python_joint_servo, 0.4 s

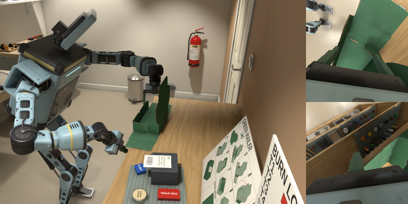R joints 77 61 -67 106 73 -46 50, 542 -253 811, 41 45 -80, 6 86 51, 0. L joints 115 17 -87 63 93 -88 -35, 617 98 919, -4 -10 -99, 99 15 -5, 104. Torso joints 402. Base. Camera 892 -1217 1605, -19 87 -45, 98 21 0
right.servo_j([1.348, 1.062, -1.168, 1.845, 1.282, -0.806, 0.877])
right.gripper.move(0.000)
left.servo_j([2.000, 0.293, -1.519, 1.095, 1.617, -1.540, -0.615])
left.gripper.move(0.104)
torso.move(0.402)
base.move(0.000, 0.000, 0.000)

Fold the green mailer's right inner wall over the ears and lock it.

right.servo_j([1.395, 1.086, -1.103, 1.889, 1.352, -0.843, 0.897])
left.servo_j([1.983, 0.291, -1.529, 1.090, 1.607, -1.523, -0.621])
left.gripper.move(0.103)
